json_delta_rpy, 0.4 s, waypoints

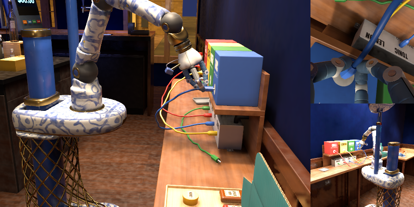R 587 -162 244, 46 10 -88, -12 99 5, 6, tips 0 -25 144, 4 -3 144, -4 1 146. Base. Camera 623 -1240 503, -18 94 -29, 98 20 1

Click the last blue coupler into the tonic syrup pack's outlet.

{"arm": {"position": {"x": 7.5, "y": 1.8, "z": 0.7}, "rotation": {"roll": 0.0, "pitch": 0.0, "yaw": 0.2}, "grip": 0.37, "thumb": {"thumb_x": 0.0, "thumb_y": 37.6, "thumb_z": -25.7}, "index": {"index_x": -42.9, "index_y": -18.7, "index_z": -55.8}, "middle": {"middle_x": 42.7, "middle_y": -23.8, "middle_z": -59.8}}, "base": {"forward": -0.1, "left": 0.0, "turn_left": 0.0}}
